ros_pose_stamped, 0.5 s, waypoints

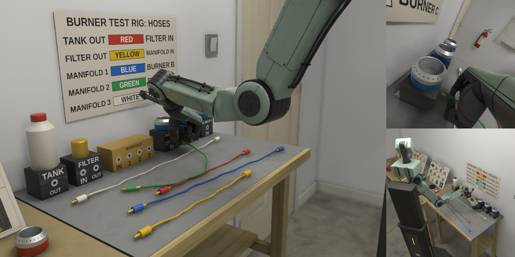R 441 -468 24, 11 -9 -99, -63 -78 0, 0, tips 21 42 127, 25 67 130, 8 54 76, -14 51 68. Base. Camera 304 675 383, 8 -96 -25, -100 -8 -2
pose: {position: {x: 0.4410, y: -0.4680, z: 0.0239}, orientation: {x: 0.941, y: -0.332, z: 0.068, w: 0.025}}
gripper: {position: 0.0000}
thumb: {thumb_x: 0.0209, thumb_y: 0.0417, thumb_z: 0.1273}
index: {index_x: 0.0247, index_y: 0.0675, index_z: 0.1298}
middle: {middle_x: 0.0080, middle_y: 0.0539, middle_z: 0.0760}
ring: {ring_x: -0.0135, ring_y: 0.0514, ring_z: 0.0677}
base: {forward: 0.0000, left: 0.0000, turn_left: 0.000}

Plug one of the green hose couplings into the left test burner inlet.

pose: {position: {x: 0.4454, y: -0.4711, z: 0.0245}, orientation: {x: 0.939, y: -0.334, z: 0.074, w: 0.026}}
gripper: {position: 0.0006}
thumb: {thumb_x: 0.0265, thumb_y: 0.0654, thumb_z: 0.1133}
index: {index_x: 0.0297, index_y: 0.0456, index_z: 0.1152}
middle: {middle_x: 0.0081, middle_y: 0.0537, middle_z: 0.0762}
ring: {ring_x: -0.0135, ring_y: 0.0514, ring_z: 0.0676}
base: {forward: 0.0004, left: 0.0000, turn_left: 0.001}
